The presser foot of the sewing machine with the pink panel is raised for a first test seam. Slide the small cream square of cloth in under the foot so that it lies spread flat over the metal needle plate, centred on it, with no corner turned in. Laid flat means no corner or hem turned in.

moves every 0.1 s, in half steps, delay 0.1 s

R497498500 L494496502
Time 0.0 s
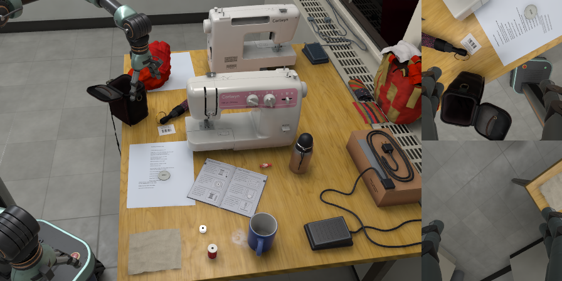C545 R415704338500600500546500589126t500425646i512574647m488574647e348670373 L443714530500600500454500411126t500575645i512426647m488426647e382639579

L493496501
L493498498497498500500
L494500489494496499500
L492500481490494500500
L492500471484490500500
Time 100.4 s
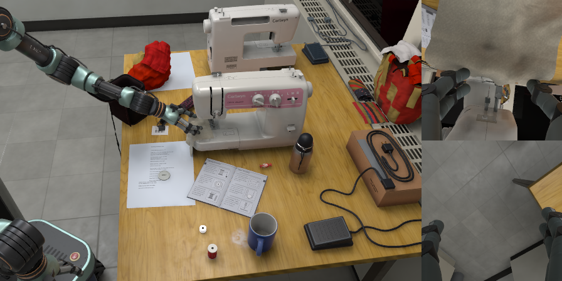C545 R415713337500600500546500589126t500425646i512574647m488574647e348679372 L489759528585552509483511598077t500557646i512463649m488463647e366708546

Lt500497500
Lt500496500
hold
hold
hold
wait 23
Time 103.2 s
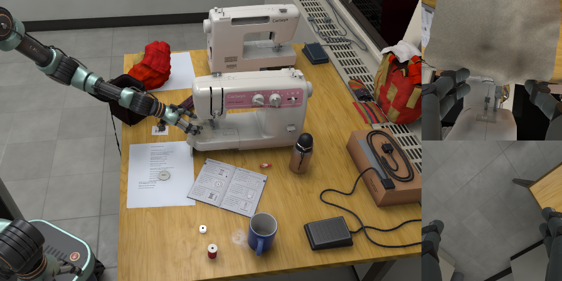C545 R415713338500600500546500589126t500425646i512574647m488574647e348679372 L490759528585551510482511598074t500554646i512463649m488463647e366708546

hold
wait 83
L494510505501500502500
L491508505498502501500
hold
L493508504t500502500i500503500
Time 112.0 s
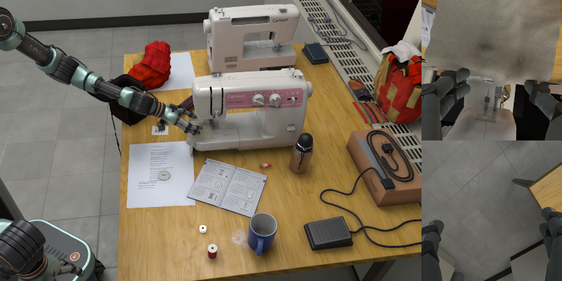C545 R415713338500600500546500589126t500425646i512574647m488574647e348679372 L489759528586551508484512598073t500553646i512463649m488463647e366708547

Lt500504500i500505501
Lt500507500
Lt500511499i500503502m500494499
Lt500513499i500498502m500494500
Lt500514498i500494501
Lt500513497i500490498
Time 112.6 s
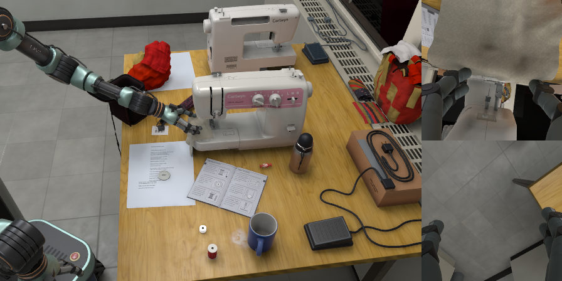C545 R415713337500600500546500589126t500425646i512574647m488574647e348679372 L489759528586551508484512598082t500562645i512464651m488460646e366708547

Lt500503499i500491497
Lt500496500i500492496
Lt500493501
Lt500493501i500501500
hold
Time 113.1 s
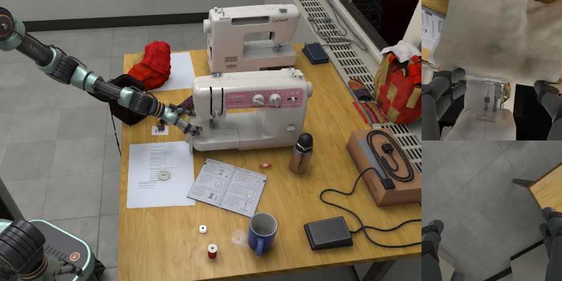C545 R415713338500600500546500589126t500425646i512574647m488574647e348679372 L489759528585551509484510598092t500566645i512457647m488457647e366708547

Li500503502
R498500501 Li500505502
Li500508503
Li500509502
Li500510502
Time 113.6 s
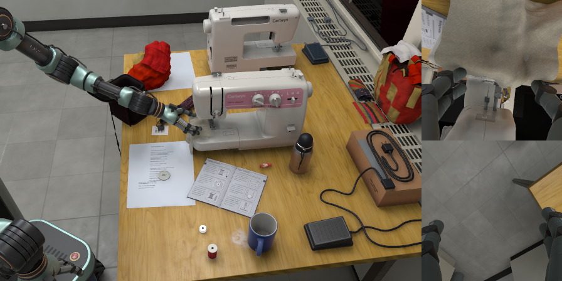C545 R415713338500600500546500589126t500425646i512574647m488574647e348679373 L489759528585551509484511598087t500562645i512459649m488457647e365708547

Lt500496501i500509500
Li500507498
Lt500497501i500500498
Lt500500501i500494497
Lt500503500i500492496
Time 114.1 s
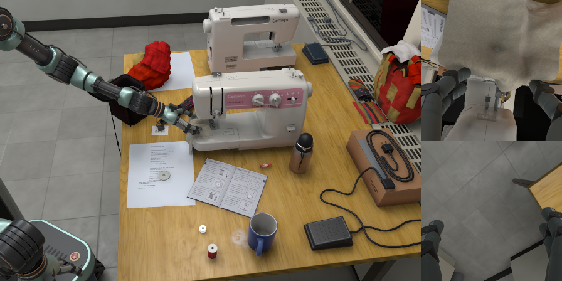C545 R415713338500600500546500589126t500425646i512574647m488574647e348679373 L489759528586551508484511598082t500560646i512464650m488457647e366708547

Lt500506500i500491497
Lt500508499i500497500
L502508506499500498500t500510498i500501502
L509510508497500497500t500509497i500504502
L514508507498500494500t500502499
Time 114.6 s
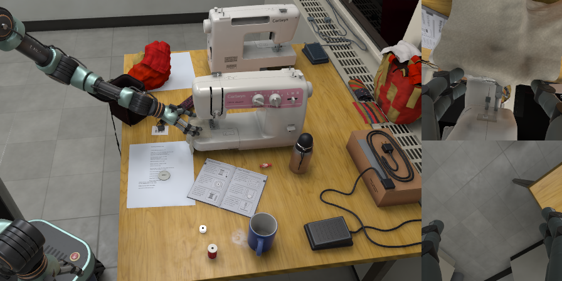C545 R415713338500600500546500589126t500425646i512574647m488574647e348680373 L489759528586551509484510598090t500564646i512456648m488457647e366708546

L516508507498498494500t500495500i500505502
L517508505498500494500t500492501i500506502
L515508503498500494500i500507503
Li500507502
Lt500497501i500505500
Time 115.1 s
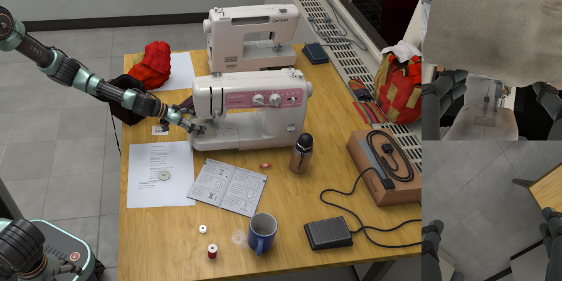C545 R415713338500600500546500589126t500425646i512574647m488574647e348679373 L493759529589546509485511598087t500564645i512461650m488457647e368709544

Li500502498
Li500497497
Li500493497
Lt500498501i500492497
Lt500499501i500496499
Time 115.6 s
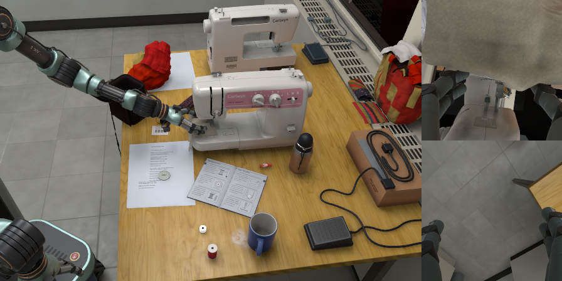C545 R415713338500600500546500589126t500425646i512574647m488574647e348679373 L494759529589545509484511598085t500561645i512461648m488457647e368709543

Lt500501501i500501501
Lt500502501
L500508503t500504500
Lt500505499i500502501
hold
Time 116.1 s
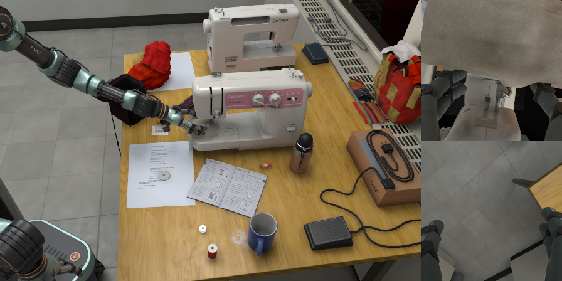C545 R415713338500600500546500589126t500425646i512574647m488574647e348680373 L494759529589545509484510598087t500562646i512458648m488457647e368709543

Lt500500499
Lt500498500
Lt500497500
L497508505497500503500i500501500
L498506504496500508500
L498506504495500517500
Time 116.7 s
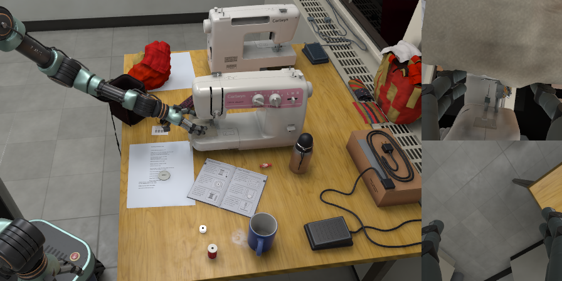C545 R415713338500600500546500589126t500425646i512574647m488574647e348680373 L494759529588546509485511598087t500562645i512458649m488457647e369709543

L500504503496500524500i500503500
L500504503494502528500i500505500
L500504503494502528500i500506501
L498504504496504529500t500498500i500506501
L498506504496504527500i500507501
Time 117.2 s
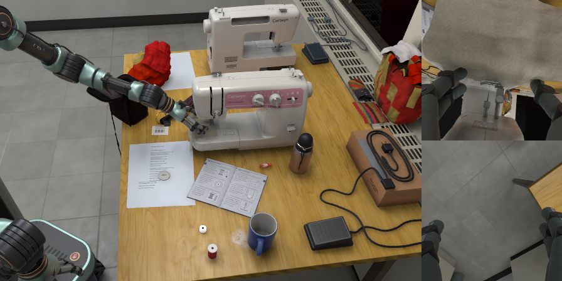C545 R415713338500600500546500589126t500425646i512574647m488574647e348680373 L495758529577563506484511598086t500562645i512459649m488457647e373706545

L497506503498502523500t500499500
L496506501500502516500t500500501i500507500
Lt500501501i500506499
Li500505498
Lt500500501i500503497
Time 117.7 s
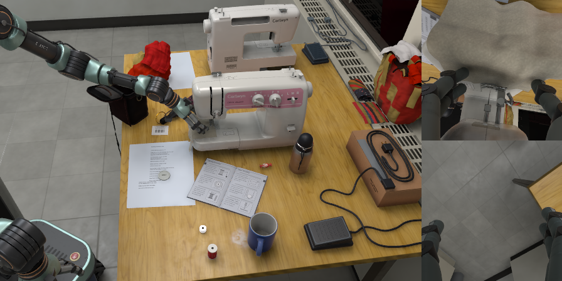C545 R415713338500600500546500589126t500425646i512574647m488574647e348680373 L495758529569573503485511598086t500563646i512462650m488457647e378703545

R498498501 Li500500498
L495508504500498500500t500497500i500497499
L498508504499498493500i500493501
L498508504501498486500t500498499i500492502
L500508503500498482500t500498499i500495502
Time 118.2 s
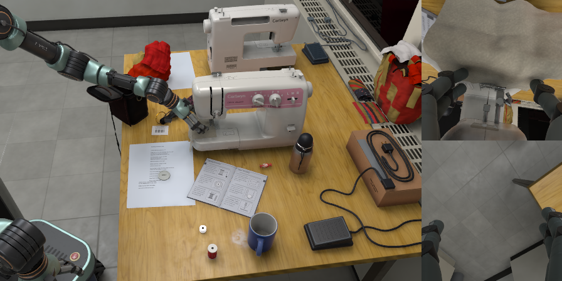C545 R415713338500600500546500589126t500425646i512574647m488574647e348680373 L495759529571570504484510598085t500561646i512460648m488457647e378703545

L503510500501496479500i500498503
L503510500502496477500i500501503
L503510500504496476500t500500501i500505503
L507510502504498476500t500501502i500508501
L510510502504498476500t500502502i500511499
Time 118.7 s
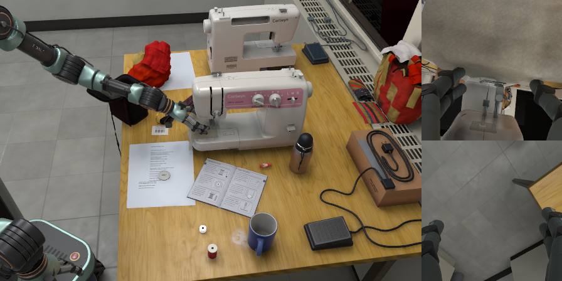C545 R415713338500600500546500589126t500425646i512574647m488574647e348679373 L496759529584554507484511598087t500561645i512457651m488457647e373706544

L515512506502496477500t500502501i500506498
L518512506504496479500t500499500i500500498
L518510506502496480500i500495497
L514510501500498484500t500497499i500496498
L508510501500500490500i500497499
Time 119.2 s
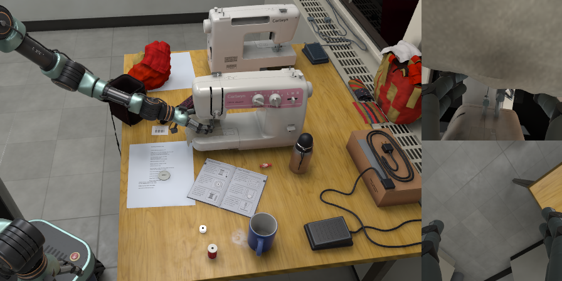C545 R415713338500600500546500589126t500425646i512574647m488574647e348679373 L501759530592537511484511598085t500562646i512461648m488457647e374709538

hold
hold
Li500499500
Lt500498500i500499499
hold
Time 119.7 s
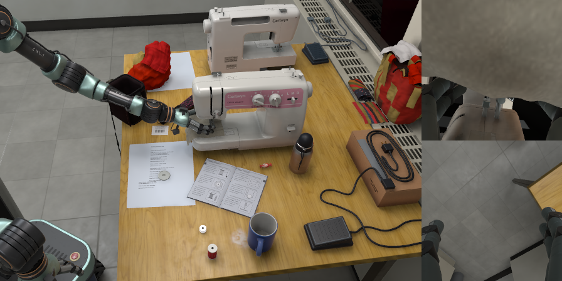C545 R415713338500600500546500589126t500425646i512574647m488574647e348679373 L502759530593534511485511598085t500560645i512459648m488457647e375709536

hold
Li500499500
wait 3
L503506500497500500500
L508506501497500497500
L514508501499498496500
L518508503499498496500
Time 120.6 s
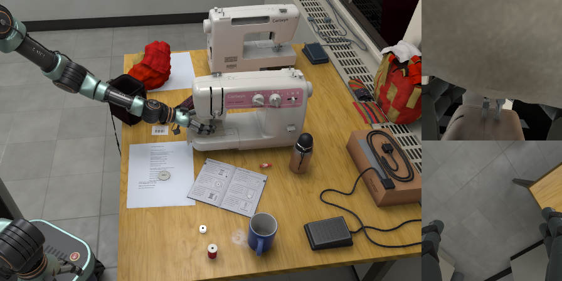C545 R415713338500600500546500589126t500425646i512574647m488574647e348679373 L503759531594533511484511598084t500559645i512458647m488457647e376709535

L519508505499500496500
L518508503499500496500
L515508503497500497500
L513508503497500497500
hold
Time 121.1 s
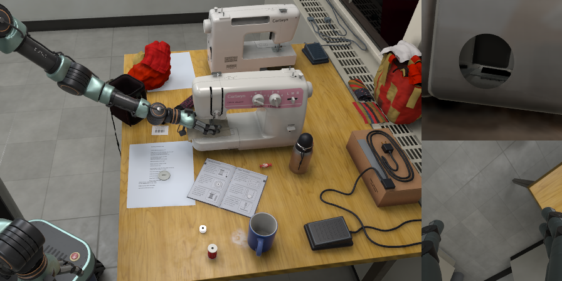C545 R415713338500600500546500589126t500425646i512574647m488574647e348679373 L508759531595528512484511598084t500559645i512457647m488457647e382707530

hold
hold
L494502499498500501500
L494498499500500500500
L489494499499500498500
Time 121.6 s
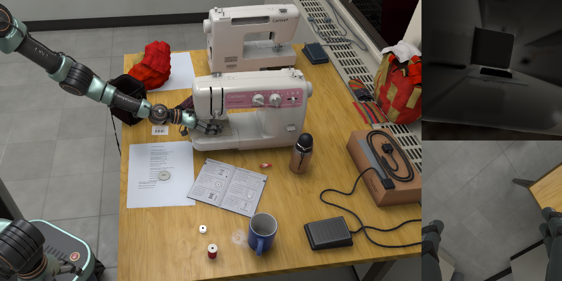C545 R415713338500600500546500589126t500425646i512574647m488574647e348679373 L510759531595527513484511598084t500558645i512457647m488457647e384706529

L480492498
L473490499498500501500
L472492497499500506500
L479498496
L487502497500502503500
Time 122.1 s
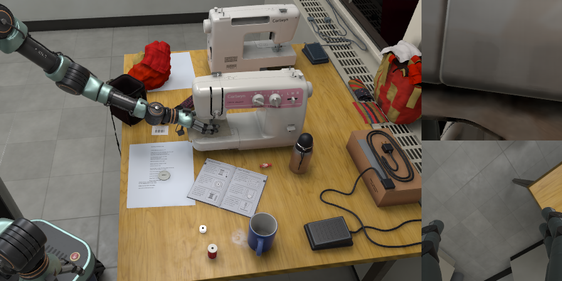C545 R415713338500600500546500589126t500425646i512574647m488574647e348680373 L506759531595529513484511598084t500558645i512457647m488457647e378708533

L496506498
hold
hold
L498498501500500500500
hold
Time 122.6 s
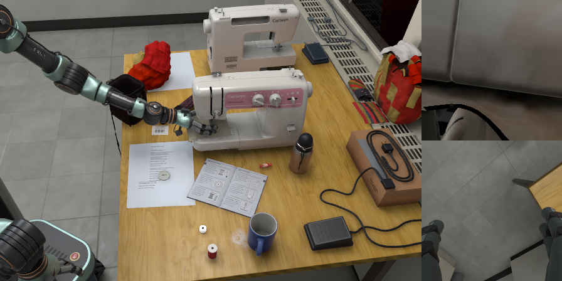C545 R415713338500600500546500589126t500425646i512574647m488574647e348680373 L504759531595529512484510598084t500559645i512457647m488457647e377709533

hold
hold
hold
hold
L496500498499500498500
L499500498
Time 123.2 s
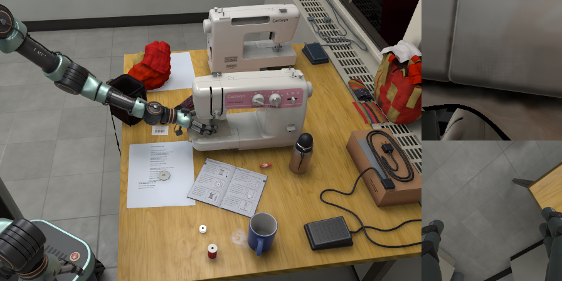C545 R415713338500600500546500589126t500425646i512574647m488574647e348680373 L505759531595529512484510598084t500558645i512457647m488457647e377709533

L503500500
L506500501
L507500499
L506498498
L503498497
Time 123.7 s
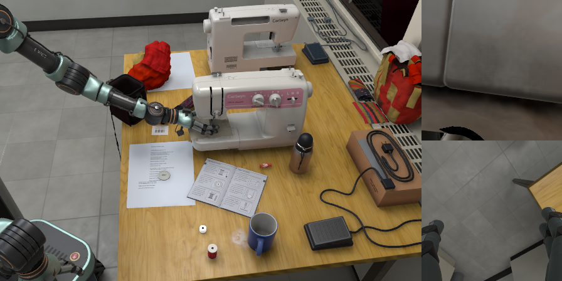C545 R415713338500600500546500589126t500425646i512574647m488574647e348680373 L506759531595529512484511598084t500559645i512457647m488457647e379708532

L500492500
L497486500
L489484499
L483486498
L486490499
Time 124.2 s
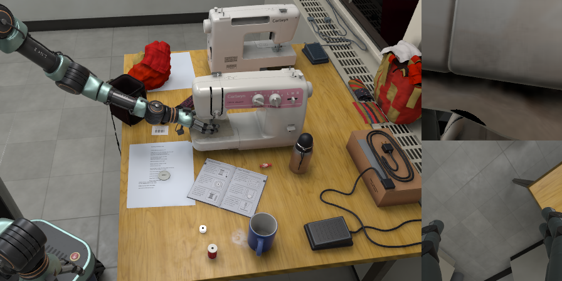C545 R415713338500600500546500589126t500425646i512574647m488574647e348680373 L506758530595529512484511598084t500559645i512457647m488457647e378708533

hold
hold
hold
hold
hold
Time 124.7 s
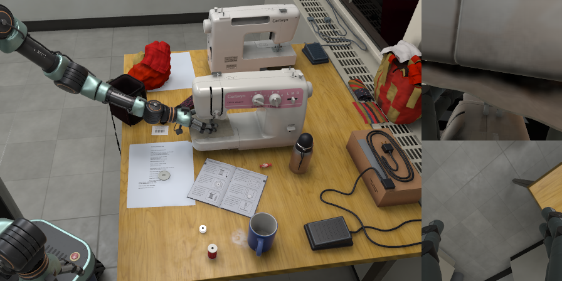C545 R415713338500600500546500589126t500425646i512574647m488574647e348680373 L505757530595529512484511598084t500559645i512457647m488457647e376709534

L496494498
hold
hold
hold
L486492499498498504500
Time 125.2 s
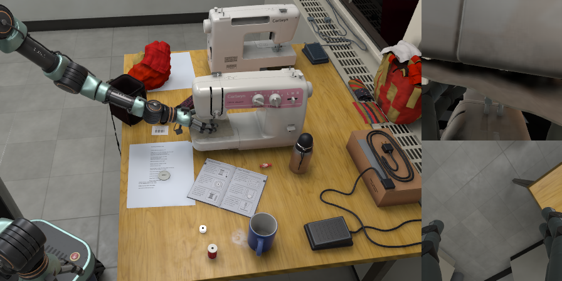C545 R415713338500600500546500589126t500425646i512574647m488574647e348680373 L505757530595529512484511598084t500559645i512457647m488457647e376709534

L472486497498498510500
L458484496497500515500
L449484495498500520500
L442480493496500524500
L437474489494502528500
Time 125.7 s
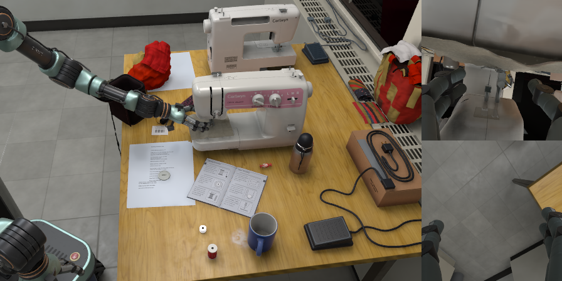C545 R415713338500600500546500589126t500425646i512574647m488574647e348680373 L496754529591541512482511598084t500559645i512457647m488457647e370709542

L436462491496502529500
L437450492496502529500
L441444491496502529500
L451448494495502525500
L468466495497502515500
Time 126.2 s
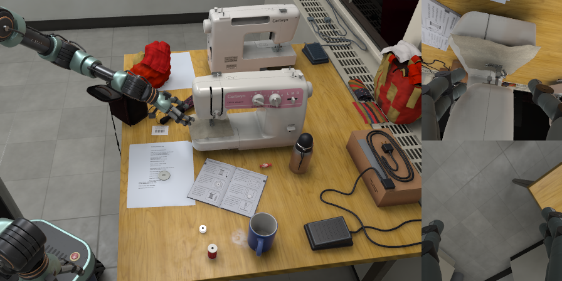C545 R415713338500600500546500589126t500425646i512574647m488574647e348680373 L480744527577563508481510598084t500559645i512457647m488457647e365700559

L486482499
L494494499500500503500
hold
hold
hold
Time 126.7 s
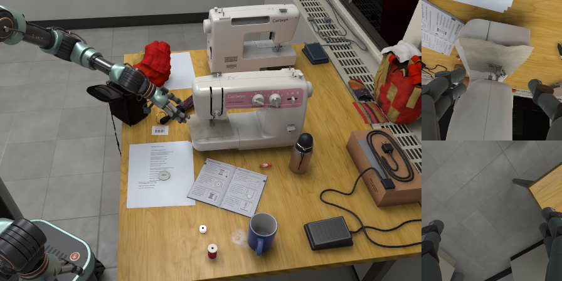C545 R415713338500600500546500589126t500425646i512574647m488574647e348679373 L477741526574567507481510598084t500559645i512457647m488457647e366695564

hold
L515516503501498489500
L536534506504498479500
L550550508504498473500
L558552507506496469500
L556546506504496471500
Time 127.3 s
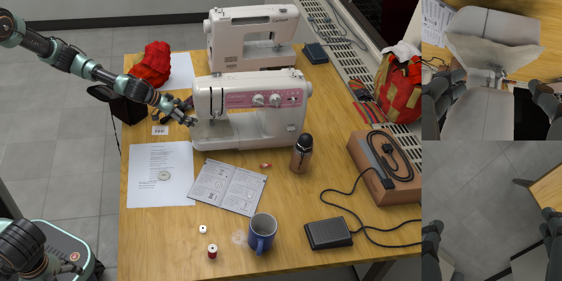C545 R415713338500600500546500589126t500425646i512574647m488574647e348680373 L486749528583555510481511598084t500559645i512457647m488457647e365702556

L552532504504498473500
L542522504504498479500
L533518502502498483500
L518514500
L506512501502500496500
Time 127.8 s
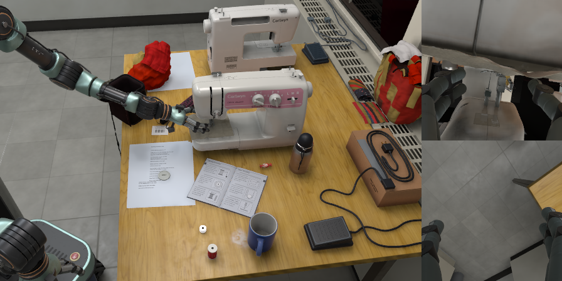C545 R415713338500600500546500589126t500425646i512574647m488574647e348680373 L498757529591538513481512598084t500559645i512457647m488457647e370709540

L498510501
L497506500
L497502500
hold
hold
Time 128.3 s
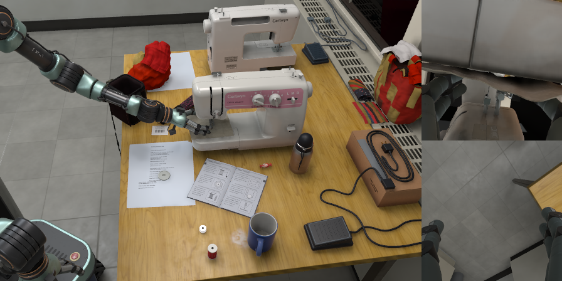C545 R415713338500600500546500589126t500425646i512574647m488574647e348680373 L499759530592537513482511598084t500559645i512457647m488457647e372710538

hold
L497500500
hold
L500502500
L503502500500502500500
L504502502500504500500
L505502503
L505502503498504501500
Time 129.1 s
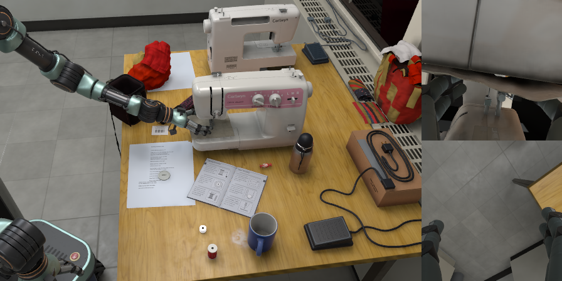C545 R415713338500600500546500589126t500425646i512574647m488574647e348680373 L500759529592537512483510598084t500559645i512457647m488457647e372710537

L505500503
L503498503t500501501
L501496502t500503501
L498492501t500501501
L498486501t500499500
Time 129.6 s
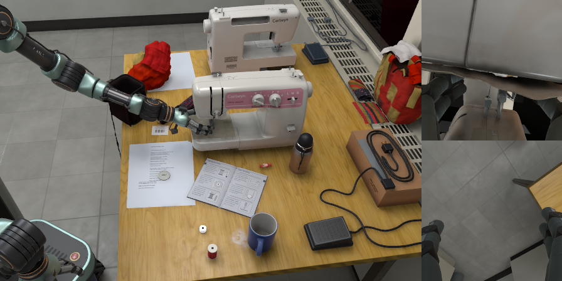C545 R415713338500600500546500589126t500425646i512574647m488574647e348680373 L501759530592538511484511598085t500560646i512457647m488457647e373709537

L498484501499502498500
L497484500
L496488501
hold
hold
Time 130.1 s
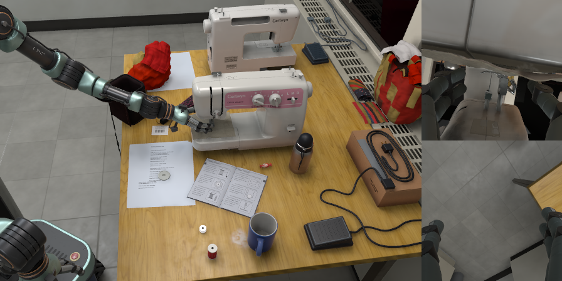C545 R415713338500600500546500589126t500425646i512574647m488574647e348680373 L501756530592537510485511598084t500558646i512457647m488457647e373709539

hold
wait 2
L485492497500498503500t500498500i500487500m500487500
L472486494499496506500t500507500i500479500m500479500
L457482494499496511500t500515500i500475500m500473500
L447478495498498517500t500516500i500478499m500478499
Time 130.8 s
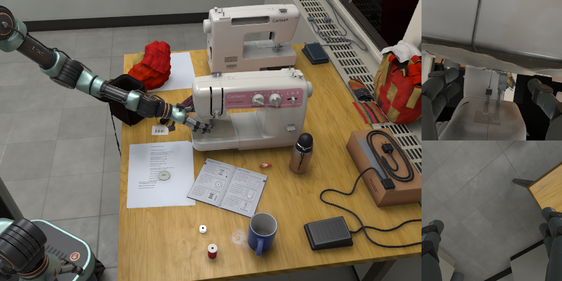C545 R415713338500600500546500589126t500425646i512574647m488574647e348680373 L497755529591540511483511598100t500561646i512444648m488444648e371709541

L440468493496500524500i500487499
L436456491494502528500t500505499i500493499
L436446491496504529500i500498500
L437442492497504531500
L445446493496502529500
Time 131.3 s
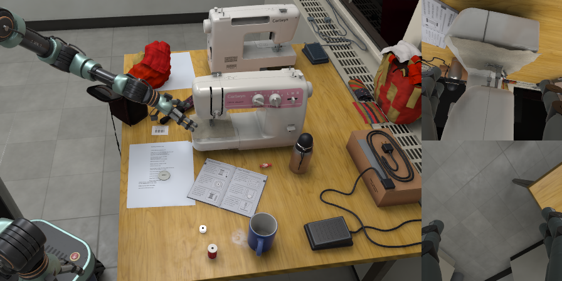C545 R415713338500600500546500589126t500425646i512574647m488574647e348680373 L481746527580560509482510598126t500575645i512426646m488426646e364702557

L457456494496502524500
L476474496
L489486499
hold
L498496501500500500500
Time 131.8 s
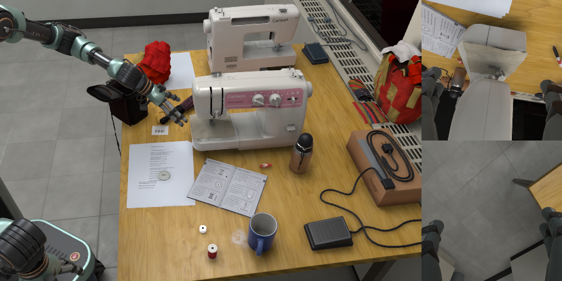C545 R415713338500600500546500589126t500425646i512574647m488574647e348680373 L474739526571570506482510598126t500576645i512426647m488426646e367691568

hold
hold
hold
hold
hold
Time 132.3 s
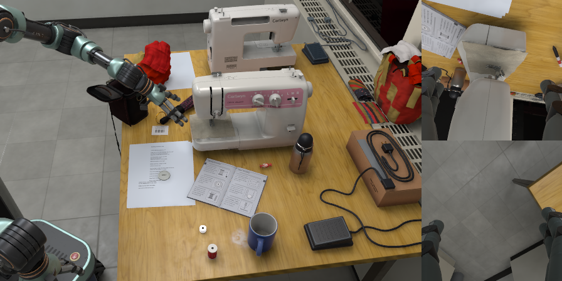C545 R415713338500600500546500589126t500425646i512574647m488574647e348680373 L474739526571570506482510598126t500576645i512426647m488426646e367690568

hold
hold
hold
hold
hold
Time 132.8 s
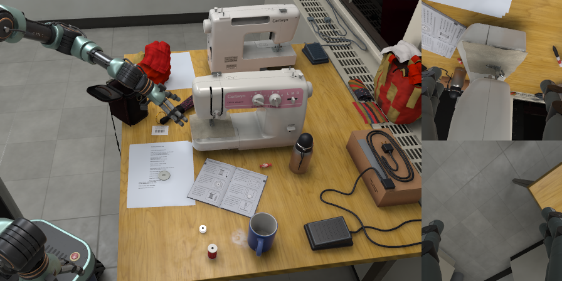C545 R415713338500600500546500589126t500425646i512574647m488574647e348680373 L474739526571570506482510598126t500576645i512426647m488426646e367690568

done
